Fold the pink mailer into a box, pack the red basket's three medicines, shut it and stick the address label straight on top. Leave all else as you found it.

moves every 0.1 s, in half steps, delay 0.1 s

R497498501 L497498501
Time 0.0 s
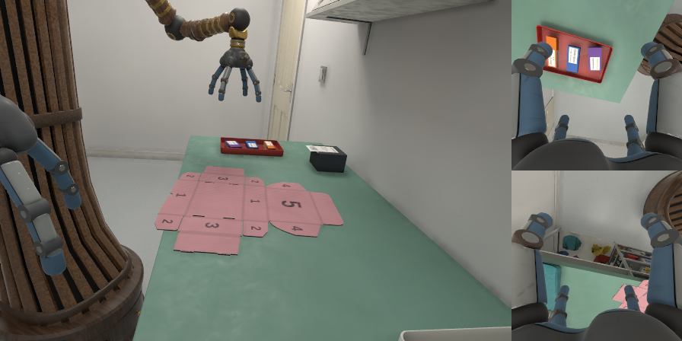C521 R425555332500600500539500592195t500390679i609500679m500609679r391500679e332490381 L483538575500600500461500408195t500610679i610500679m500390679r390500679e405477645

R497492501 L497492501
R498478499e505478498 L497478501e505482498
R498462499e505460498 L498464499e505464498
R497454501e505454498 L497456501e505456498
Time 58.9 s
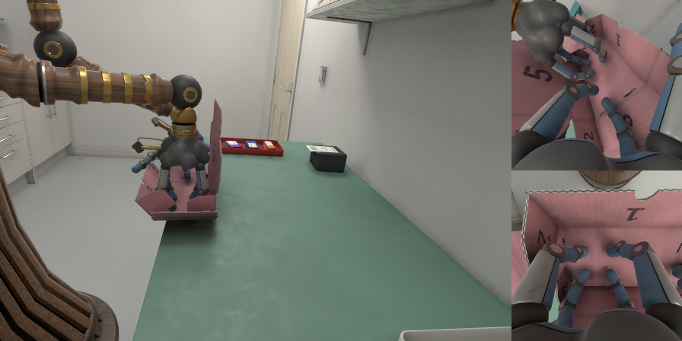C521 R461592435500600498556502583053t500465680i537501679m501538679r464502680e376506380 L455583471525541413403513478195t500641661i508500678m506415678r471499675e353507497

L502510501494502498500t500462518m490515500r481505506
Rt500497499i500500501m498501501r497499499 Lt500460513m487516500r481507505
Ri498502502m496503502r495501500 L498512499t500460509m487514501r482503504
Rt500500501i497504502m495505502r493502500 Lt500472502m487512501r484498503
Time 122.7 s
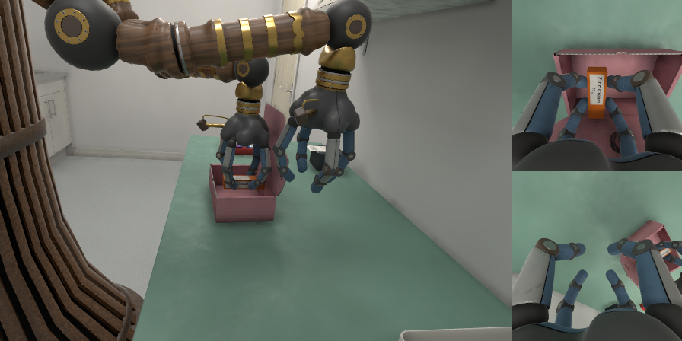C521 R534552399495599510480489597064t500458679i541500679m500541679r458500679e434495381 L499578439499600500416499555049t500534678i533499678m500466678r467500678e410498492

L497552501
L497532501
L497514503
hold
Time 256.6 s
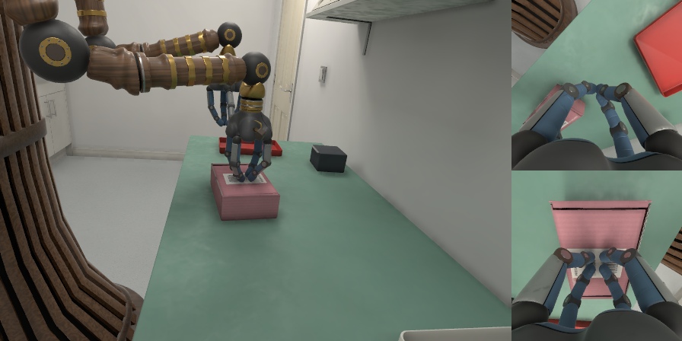C521 R502576451501600500414501551018t500482678i520501679m500520679r482501678e410504400 L479555521501600498476502597129t500510679i512499680m500361661r488499680e377507510

R498498499
R504482500t500497501r497498501
R528478505t500498501
R545488511t500500501r499500500
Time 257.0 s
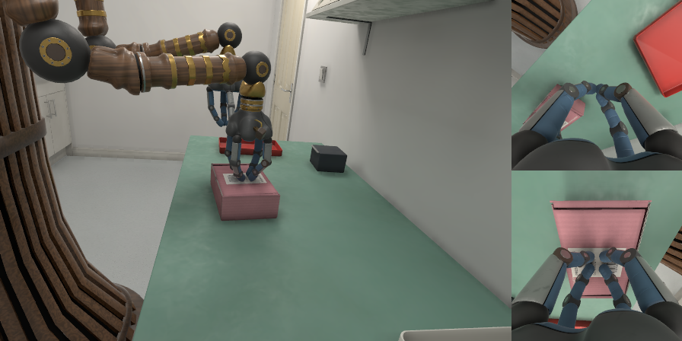C521 R502575451501600500414501551020t500480679i520500679m500520679r480500679e410504401 L479556521501600498475502597129t500510679i512499680m500361661r488499680e377508510

R537502510t500501500r501501500
R518512503r501501500
R504520500
R501520498
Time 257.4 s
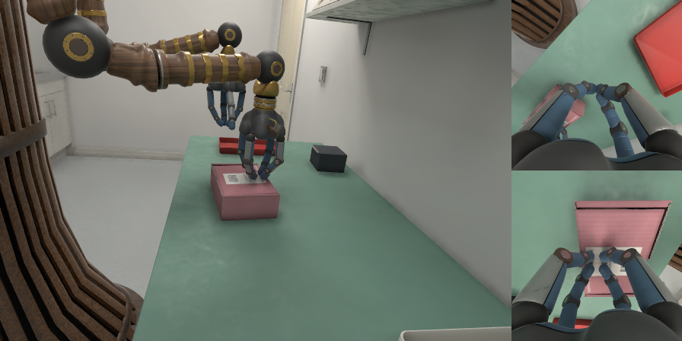C521 R510575453500600500414500551020t500480679i520500679m500520679r480500679e418501403 L479555521501600498475502597129t500510679i512499680m500361661r488499680e377508510

R496518499
R496518499t500498501
Rt500497501r498498501
hold
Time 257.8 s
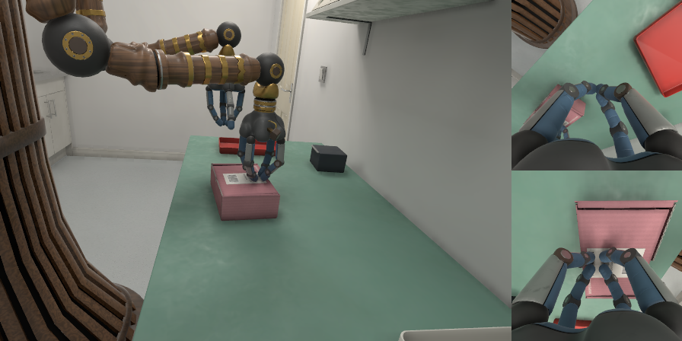C521 R511576453501600500414501551018t500482678i520500679m500520678r482501678e419501403 L478555521501600498476502597129t500510679i512499680m500361661r488499680e377507510

Rt500497502
Rt500497502r497498502
Rt500496502i500500501
Rm500500501
Rr496498502
Rt500495503 L501500498
Ri500500501r496498503
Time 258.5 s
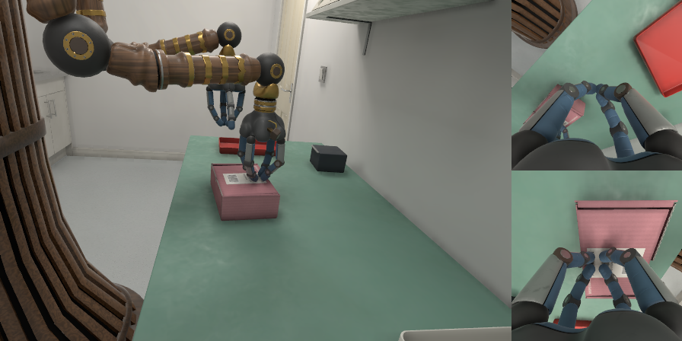C521 R511576453501600500414501551018t500481678i520500679m500519679r482500678e419501403 L479555521501600498475502597129t500510679i512499680m500361661r488499680e377508510

Rm499501501r495498503 L501498498
hold
Rt500494503m499502501
R497508497t500488503i506500500m499508501r489498502 L491496494t500522500i520501499m500564524r480501499
R497488497t500481502i513500500m499515501r481498502 L477490487t500530502i527501500m500597519r473501500
R495466491500504500500t500473501i520500499m500522500r473498501 L465486480t500522500i526501500m500587514r474500500
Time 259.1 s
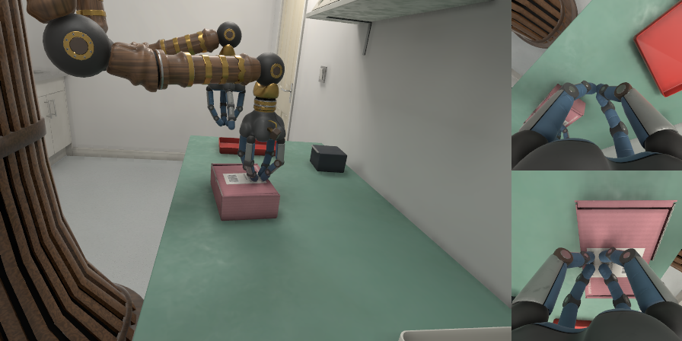C521 R510575453501600500414501551020t500481678i520500679m500520679r481500678e419501403 L478555521501600498475502597123t500513679i514499679m500370667r486500679e377508510

R490446481500512500500t500481499i517500500r481500500 L460484476t500513500m500552497
R481440460502518501500t500494498i510500500m501509499r493501499 L459484477t500505499m500519496
R476440435502522501500t500503499r501502499 L461484480
R477448418499526502500 L463484479i501500500
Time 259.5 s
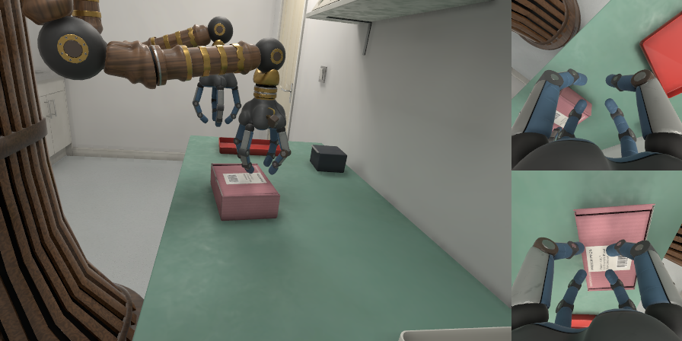C521 R509566449501600500418500558065t500455679i539500679m500540679r457498679e415502401 L471552516501600498476502597060t500538679i539500679m500458680r461500679e369508513

R477462411499530502500t500503500 L464486477e476498516
R478472409499532502500 L473490481
R478476409499534502500
R479480406497536501500
